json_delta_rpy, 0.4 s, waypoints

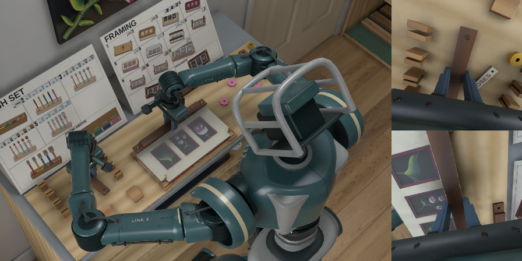R 464 22 66, 1 0 -100, 100 0 1, 25. L 500 329 25, 1 -1 -100, -10 99 -1, 25. Base. Camera -326 693 1588, 39 -39 -83, -67 -74 3

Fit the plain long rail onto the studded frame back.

{"right": {"position": {"x": 0.1, "y": -0.1, "z": -4.8}, "rotation": {"roll": 0.1, "pitch": 0.0, "yaw": 0.0}, "grip": 0.12}, "left": {"position": {"x": -0.2, "y": 0.1, "z": 0.1}, "grip": 0.12}, "base": {"forward": 0.0, "left": 0.1, "turn_left": 0.0}}
